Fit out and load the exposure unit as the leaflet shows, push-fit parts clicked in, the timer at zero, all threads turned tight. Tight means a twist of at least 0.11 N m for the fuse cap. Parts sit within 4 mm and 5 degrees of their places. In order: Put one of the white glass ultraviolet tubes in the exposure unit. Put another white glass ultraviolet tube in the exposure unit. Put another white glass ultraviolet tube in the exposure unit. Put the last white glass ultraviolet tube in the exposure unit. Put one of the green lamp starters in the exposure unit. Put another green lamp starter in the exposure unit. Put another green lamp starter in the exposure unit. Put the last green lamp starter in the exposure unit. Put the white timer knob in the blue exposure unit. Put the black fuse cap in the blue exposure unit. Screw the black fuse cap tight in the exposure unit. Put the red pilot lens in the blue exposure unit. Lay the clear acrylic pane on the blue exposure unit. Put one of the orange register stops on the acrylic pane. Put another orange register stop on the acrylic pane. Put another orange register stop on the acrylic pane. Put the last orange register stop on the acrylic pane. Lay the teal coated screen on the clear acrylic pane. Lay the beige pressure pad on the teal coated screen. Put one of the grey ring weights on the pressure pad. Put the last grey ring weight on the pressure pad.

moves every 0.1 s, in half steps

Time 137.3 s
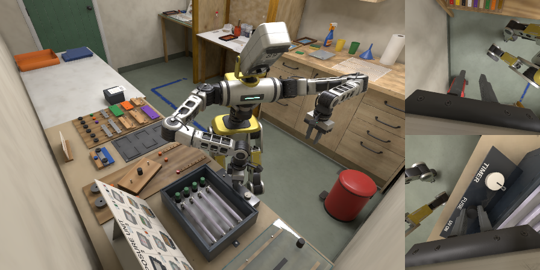C539 R539711417499600500489500401024e471645436 L628675454500600500448500585033e683625500

R502498500500606498500
R502498500500604500500
R502498500500604500500e500500500
R502498500500604500500
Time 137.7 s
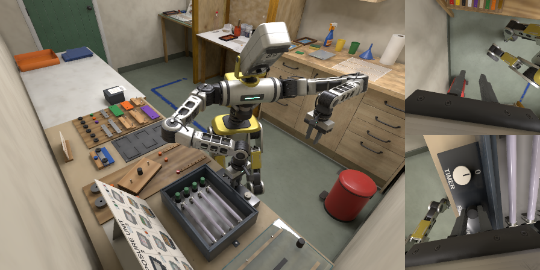C539 R539711417500600500421500438024e471646436 L628675454500600500448500585033e683625500

R502498500500604500500
R502498500500604500500
R500498500500606500500e500500500
R500498500500606500500
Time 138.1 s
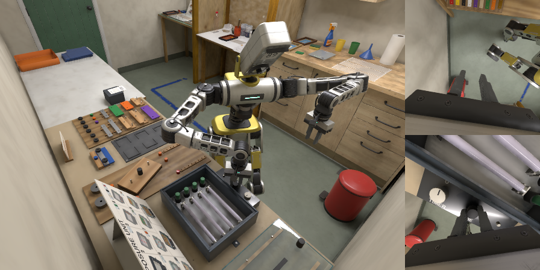C539 R539711417500600500403500523024e471647436 L628675454500600500448500585033e683625500

R500498500500604500500
R500498500500604500500
R500498500500604500500e500498500
R500498500500604500500
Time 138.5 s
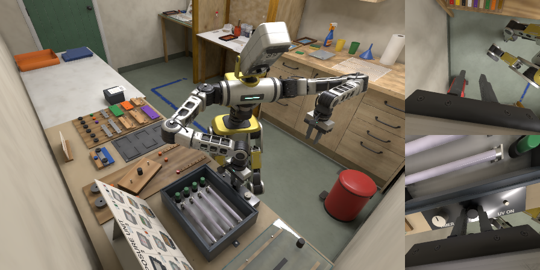C539 R539711417500600500440500580024e470648436 L628675454500600500448500585033e683625500

R500498500500598500500
R500498500500562500500
hold
hold
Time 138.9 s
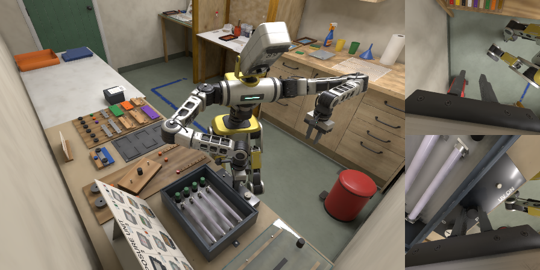C539 R539711417500600500492500600024e470649436 L628675454500600500448500586033e683625500

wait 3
R500496500
hold
hold
R500496500500500500510
hold
hold
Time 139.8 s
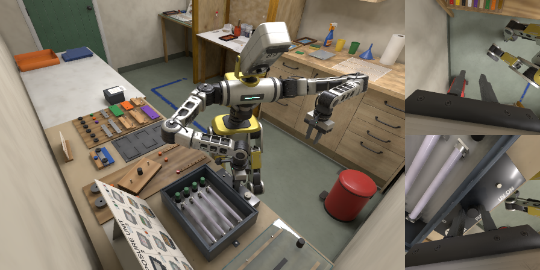C539 R540711417500600500492500600034e470648436 L628675454500600500448500586033e683625500

hold
R500500500500476500500
R500500500500434500500
R500500500500406500500
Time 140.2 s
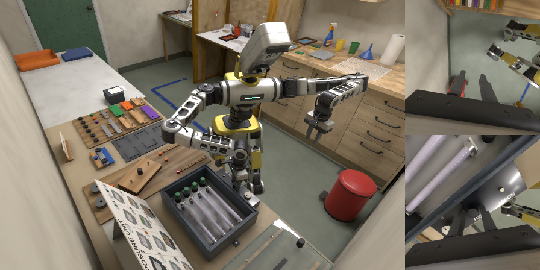C539 R540711417500600500469500595034e470648436 L628675454500600500448500586033e683625500

R500500500500398500500
R500500500500396500500e502490498
R500500500500396500500
R500500500498396500500
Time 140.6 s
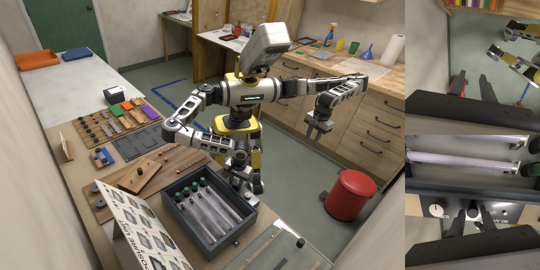C539 R540711417500600501411500546034e471647436 L628675454500600500448500585033e683625500

R500500500498396500500
R500500500500396500500
R500500500500396500500
R500500500500396500500e498490500
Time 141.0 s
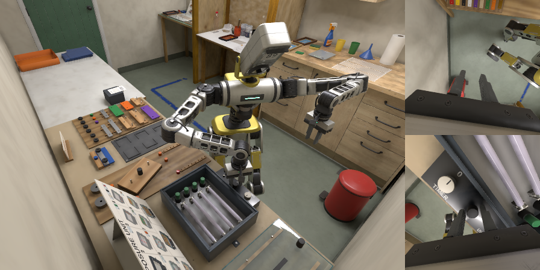C539 R540711417500600500402500478034e471647436 L628675454500600500448500585033e683625500

R500500500500396500500
R500500500500396500500
R500500500500396500500
R500500500500396500500
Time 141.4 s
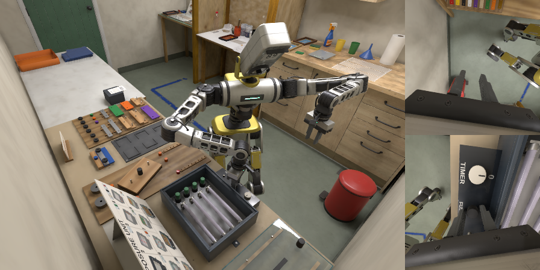C539 R540711417500600500455500411034e471646436 L628675454500600500448500585033e683626500

R500500500500394500500
R500500500500394500500e500494500
R500500500500396500500
R500500500500396500500
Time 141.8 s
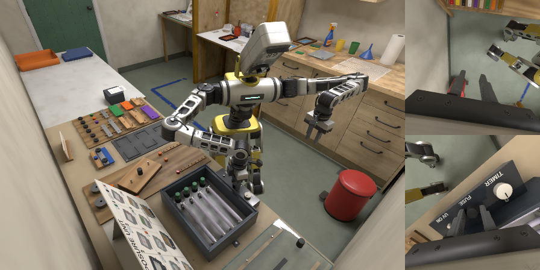C539 R540710417500600500533500406034e471645436 L628675454500600500448500586033e683625500

R500502500500396500500
R500500500500396500500
R500500500500396500500e498492500
R500500500500396500500
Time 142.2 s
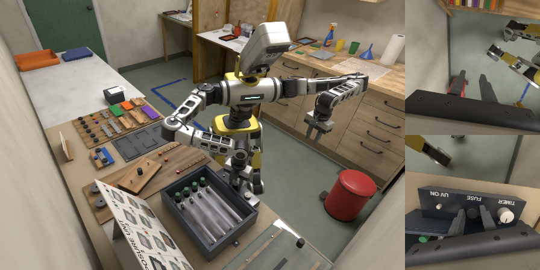C539 R539711417500600500586500448034e471645436 L628675454500600500448500586033e683625500

R500498500500396500500
R500500500500396500500
R500500500500396500500
R500500500500420502500
